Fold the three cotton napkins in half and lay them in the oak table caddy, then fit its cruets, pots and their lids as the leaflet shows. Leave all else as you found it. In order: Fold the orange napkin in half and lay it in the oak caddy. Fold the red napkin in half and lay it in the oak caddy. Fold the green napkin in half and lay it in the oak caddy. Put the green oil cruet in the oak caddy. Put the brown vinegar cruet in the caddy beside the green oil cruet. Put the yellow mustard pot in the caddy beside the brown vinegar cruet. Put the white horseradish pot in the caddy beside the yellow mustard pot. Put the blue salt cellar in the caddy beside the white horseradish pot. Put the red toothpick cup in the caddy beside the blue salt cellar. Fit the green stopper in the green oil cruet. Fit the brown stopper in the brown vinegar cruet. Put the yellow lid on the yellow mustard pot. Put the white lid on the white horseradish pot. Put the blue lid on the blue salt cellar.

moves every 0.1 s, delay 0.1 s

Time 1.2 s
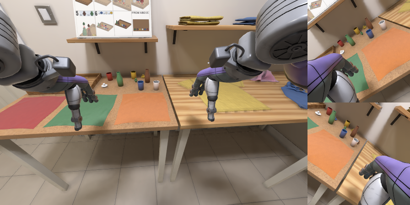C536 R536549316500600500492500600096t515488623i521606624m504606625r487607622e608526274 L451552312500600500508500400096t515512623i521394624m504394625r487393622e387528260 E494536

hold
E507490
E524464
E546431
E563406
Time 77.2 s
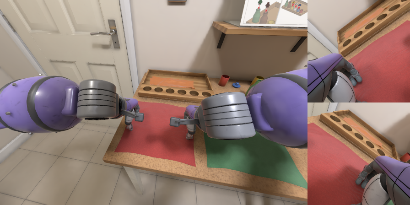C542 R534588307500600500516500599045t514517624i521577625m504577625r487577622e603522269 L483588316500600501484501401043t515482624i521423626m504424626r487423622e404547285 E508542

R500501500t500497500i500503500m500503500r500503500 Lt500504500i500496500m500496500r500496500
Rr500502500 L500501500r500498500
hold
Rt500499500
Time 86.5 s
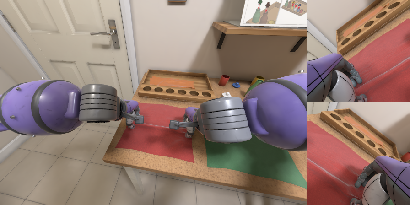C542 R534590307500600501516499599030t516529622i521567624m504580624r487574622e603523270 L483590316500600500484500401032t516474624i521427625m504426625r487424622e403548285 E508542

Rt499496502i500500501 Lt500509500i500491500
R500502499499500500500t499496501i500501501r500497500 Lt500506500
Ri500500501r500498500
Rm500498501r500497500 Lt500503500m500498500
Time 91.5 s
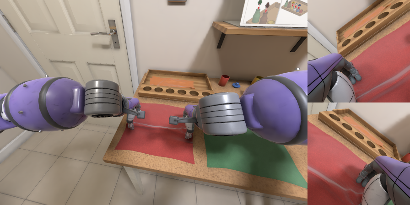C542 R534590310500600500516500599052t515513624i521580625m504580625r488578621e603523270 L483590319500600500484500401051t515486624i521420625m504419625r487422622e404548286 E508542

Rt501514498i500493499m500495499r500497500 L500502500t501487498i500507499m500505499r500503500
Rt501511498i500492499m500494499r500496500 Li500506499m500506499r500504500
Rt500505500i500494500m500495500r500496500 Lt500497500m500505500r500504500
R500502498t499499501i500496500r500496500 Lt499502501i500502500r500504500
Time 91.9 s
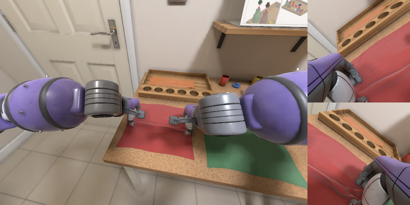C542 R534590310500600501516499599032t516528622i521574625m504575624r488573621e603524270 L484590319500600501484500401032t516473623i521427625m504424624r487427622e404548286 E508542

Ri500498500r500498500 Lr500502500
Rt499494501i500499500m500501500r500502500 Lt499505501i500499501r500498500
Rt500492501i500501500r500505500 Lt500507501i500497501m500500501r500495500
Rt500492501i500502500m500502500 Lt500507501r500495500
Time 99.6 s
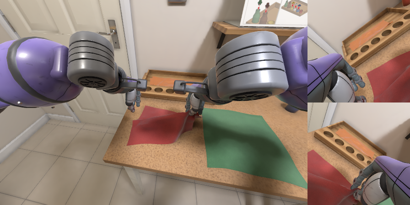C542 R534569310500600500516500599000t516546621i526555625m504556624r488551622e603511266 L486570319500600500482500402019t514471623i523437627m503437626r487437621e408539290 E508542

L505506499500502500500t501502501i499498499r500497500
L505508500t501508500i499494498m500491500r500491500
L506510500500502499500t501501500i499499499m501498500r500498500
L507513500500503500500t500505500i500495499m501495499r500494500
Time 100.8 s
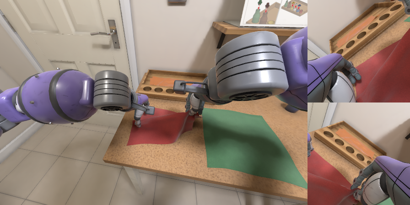C542 R534569310500600500516500599000t516546621i526555625m504556624r488551622e603511266 L491586319500600500475500403057t515489624i521418625m504417625r487417621e410548290 E508542

L500505500
hold
hold
hold
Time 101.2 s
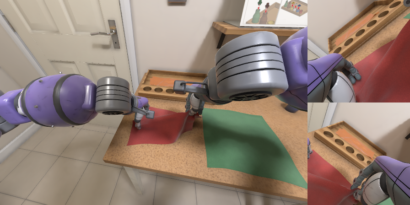C542 R534569310500600500516500599000t516546621i526555625m504556624r488551622e603512266 L491589319500600500475500403057t515489624i521417625m504417625r487417621e410548290 E508542

hold
L500500500
L500501500
L500503500
L500504500
L500504500
hold
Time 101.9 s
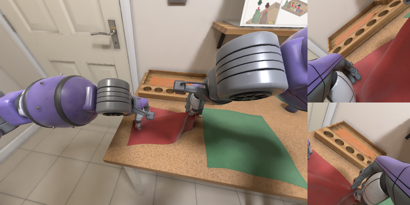C542 R534569310500600500516500599000t516546621i526555625m504556624r488551622e603512266 L491590319500600500475500403057t515489624i521417625m504417625r487417621e410549290 E508542

L500502499
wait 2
Lt500503500i500497500m500497500r500497500
hold
Li500496500
Lt501503500m500497501
Lt501505500i500495500m500495501r500498500
Lt501505500m500494501
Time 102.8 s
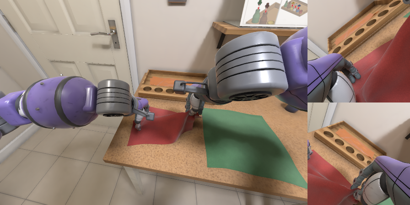C542 R534569310500600500516500599000t516546621i526555625m504556624r488551622e603512266 L491590319500600500475500403061t515492624i521414625m504416625r487414621e410549290 E508542

Lt500504500m500493501
Lt500501500i500501500
Lt500501500i500499500m501492501r500497500
Lm501492500
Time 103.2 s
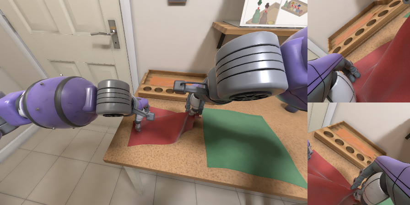C542 R534569310500600500516500599000t516546621i526555625m504556624r488551622e603512266 L491590319500600500475500403068t515496624i521411625m504413625r487412621e410549290 E508542

Li500499500m501492500
hold
Lt500502500i500498500m500493500r500497500
Lm499494501
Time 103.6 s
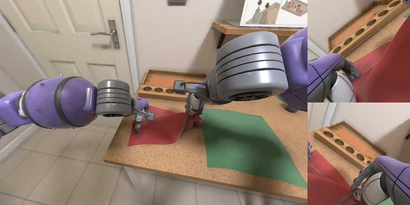C542 R534569310500600500516500599000t516546621i526555625m504556624r488551622e603512266 L491590319500600500475500403072t515496624i521410625m505408625r487410621e410549290 E508542

Lt500502500i500498500
hold
Lt500503500i500497500m499495500r500498500
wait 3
Lt500503500i500497500m500495500r500497500
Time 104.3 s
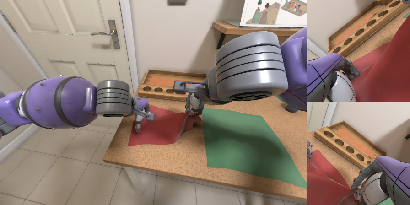C542 R534569310500600500516500599000t516546621i526555625m504556624r488551622e603512266 L491590319500600501475501403084t515502624i521404625m504402625r487404622e410549290 E508542

hold
Li500498500m500496501
hold
Lt500502500i500498500m500495500r501497500
Lm500495500
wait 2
Lt500503500i500498500m500496500r500498500
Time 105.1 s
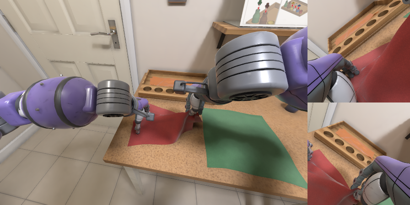C542 R534569310500600500516500599000t516546621i526555625m504556624r488551622e603512266 L491590319500600501475501403091t515505624i521401625m504398625r488400622e409549290 E508542

Lm500496500
Lt500502500
hold
Lt500502500i500498500m500495500r500497500
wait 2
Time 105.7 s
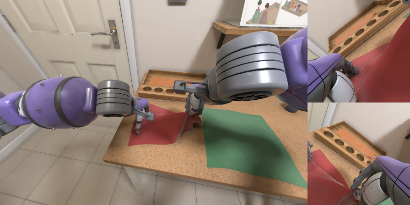C542 R534569310500600500516500599000t516546621i526555625m504556624r488551622e603512266 L491590319500600501475501403096t515509624i521398625m504396625r488398622e409549290 E508542

hold
Lt500502499i500498499m500496499r500498500
hold
Lr500498500
hold
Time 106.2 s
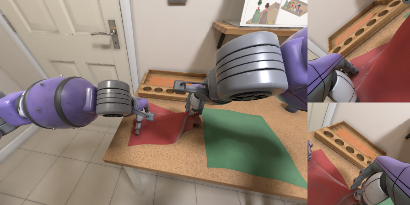C542 R534569310500600500516500599000t516546621i526555625m504556624r488551622e603512266 L491590319500600501475500403096t515512623i521398625m504392625r488394622e409549290 E508542

Li500496498m500499500
Li500495498
Li500494498m500500501
hold
Li500496499m500501501
Li499500500
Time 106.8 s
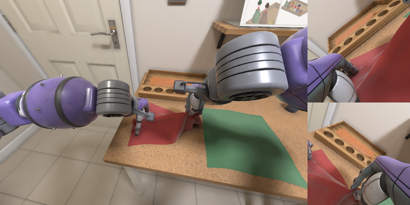C542 R534569310500600500516500599000t516546621i526555625m504556624r488551622e603512266 L491590319500600501475500403096t515512622i521394624m504392625r488393622e409549290 E508542

Li500501500
Lm500501500
Li500501500m500502500
hold
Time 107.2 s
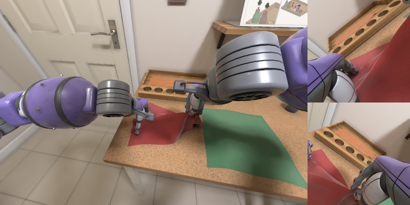C542 R534569310500600500516500599000t516546621i526555625m504556624r488551622e603512266 L491590319500600501475501403096t515512622i521397625m504392625r488393622e409549290 E508542

hold
L500500500m500502501
L500499500t500500501m500503501
L500497500
L500495500t500499500i500497499m500504500r500501500
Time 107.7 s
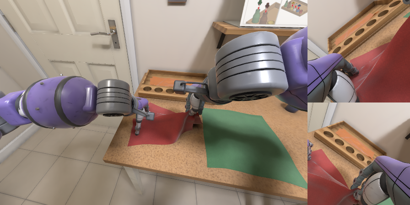C542 R534569310500600500516500599000t516546621i526555625m504556624r488551622e603512266 L491590319500600500475500403096t515512623i521399626m504394626r488393622e410549290 E508542

L500494500m500501500
L500494500t500498501i500499500m500502500r500503500
Lm500501500
L500499501500501500500t500495501i501500500r500502500
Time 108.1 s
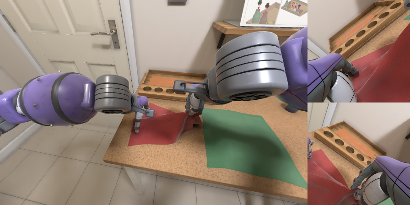C542 R534569310500600500516500599000t516546621i526555625m504556624r488551622e603511266 L491588319500600500475500403096t515511623i521398625m504396626r488395622e410548290 E508542

Lt500495501i500503500m500504500r500504500
L500499502500501500500t500495501i500501500m500501500r500505500
L501499502500501500500t500485502i500507502m500504500r500506500
L501500502500501500500t500495500i500503500r500503500
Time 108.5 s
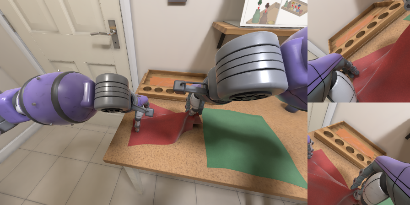C542 R534569310500600500516500599000t516546621i526555625m504556624r488551622e603511266 L491587320500600500473500404090t515505625i521400626m504399626r488400622e409548290 E508542

L501500501500501500500i500509499m500509499r500505500
L500500501500501500500t500500499i500505499m500511500r500507500
L500500501500501500500t500493499i500503498m500512500r500511500
L500500501500501500500t500494500i500505499m500505500r500506500
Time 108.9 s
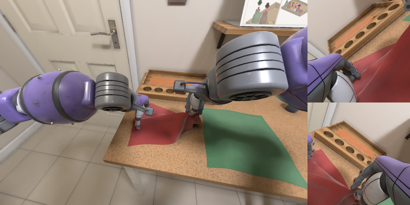C542 R534569310500600500516500599000t516546621i526555625m504556624r488551622e603511266 L492587320500600500472500404074t515499625i521409626m504409625r488407622e409548290 E508542

L500502501i500508500m500505500r500505500
L500503500t500496500i500504500m500504500r500504500
L500503500i500504500
L500503500
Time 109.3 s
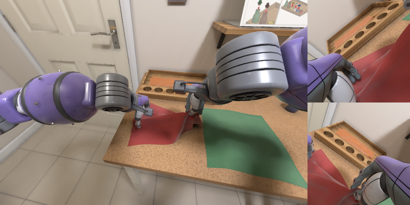C542 R534569310500600500516500599000t516546621i526555625m504556624r488551622e603511266 L492588321500600500471500404061t515492625i521415626m504416625r488415622e409548290 E508542

Lt500495500i500504500m500502500
Lt500490499i500506499m500504499
Lt499500500i501500500m500500499
Lt500503500i500498500m500499500
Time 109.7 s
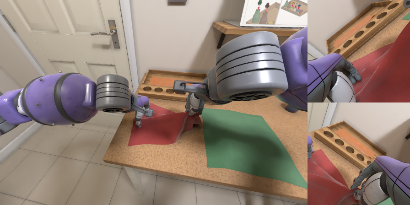C542 R534569310500600500516500599000t516546621i526555625m504556624r488551622e603511266 L492589321500600500471500404049t515484624i521420625m504419625r488416622e409548290 E508542

hold
L500501500
L500502500
L500503500
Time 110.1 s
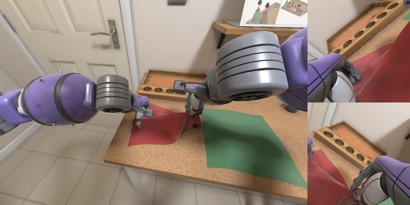C542 R534569310500600500516500599000t516546621i526555625m504556624r488551622e603512266 L492589321500600500471500404056t515489624i521417625m504417625r488416622e409548290 E508542

L500505500
L500504500
L500503500
hold
hold
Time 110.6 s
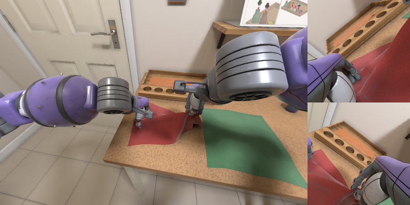C542 R534569310500600500516500599000t516546621i526555625m504556624r488551622e603512266 L492590321500600500471500404057t515489624i521418625m504418625r488416622e409549289 E508542

Lt500497500i500501500r500505500
Lt500492500i500504500m500502500r500507500
Lt500488499i500506500m500503500
Li500506500m500503500
Lt501487498i500509499m500505499r500503500
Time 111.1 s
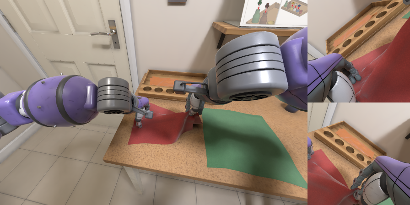C542 R534569310500600500516500599000t516546621i526555625m504556624r488551622e603512266 L492590321500600500471500404047t515482624i521420625m504419625r488422622e409549289 E508542

Lt500493499m500505500r500504500
Lt500497500m500505500r500505500
Lt500501501i500504500r500505500
Lt500502501m500503500
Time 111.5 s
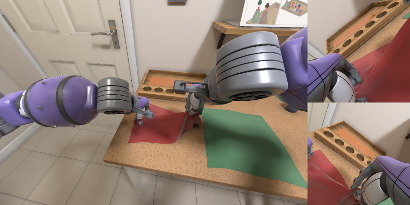C542 R534569310500600500516500599000t516546621i526555625m504556624r488551622e603512266 L492590321500600501471501404034t515474623i521427625m504424625r488427622e409549289 E508542

Lt500503500i500500501r499501500
Lt499506501m500501501r499497500
Lm500501501r500497500
Lt500501501i500502500m500502501r500499500
